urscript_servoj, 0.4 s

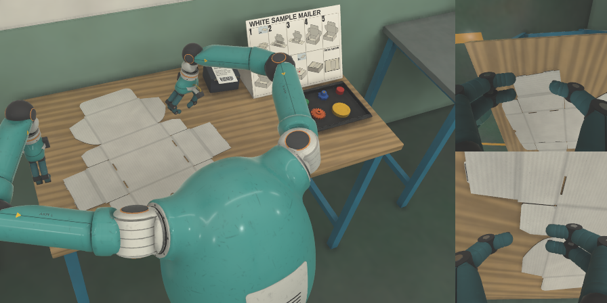R joints 100 54 -88 73 -74 72 117, 586 -192 883, -1 15 -99, -17 97 15, 41, tips 0 -32 134, 12 26 130, -12 26 130. L joints 70 72 -42 95 -90 101 22, 487 330 942, -7 -5 -100, 96 -27 -6, 42, tips 0 32 134, 12 -26 130, -12 -26 130. Torso joints 451. Base. Camera -516 472 2123, 52 -42 -75, -54 -83 10
servoj([1.7386, 0.9455, -1.5377, 1.2698, -1.2869, 1.2551, 2.0381]) # right
rq_move(172) # right
set_thumb([0.000, -0.032, 0.134]) # right
set_index([0.012, 0.026, 0.130]) # right
set_middle([-0.012, 0.026, 0.130]) # right
servoj([1.2289, 1.2602, -0.7281, 1.6543, -1.5626, 1.7636, 0.3860]) # left
rq_move(171) # left
set_thumb([0.000, 0.032, 0.134]) # left
set_index([0.012, -0.026, 0.130]) # left
set_middle([-0.012, -0.026, 0.130]) # left
set_torso([0.451])
set_base([0.000, 0.000, 0.0000])

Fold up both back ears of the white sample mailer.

servoj([1.7266, 0.9378, -1.5403, 1.2623, -1.2918, 1.2446, 2.0345]) # right
rq_move(181) # right
set_thumb([0.000, -0.029, 0.129]) # right
servoj([1.2628, 1.1592, -0.7580, 1.5892, -1.5994, 1.7487, 0.7113]) # left
rq_move(179) # left
set_thumb([0.000, 0.029, 0.130]) # left
set_base([0.000, 0.000, -0.0001])
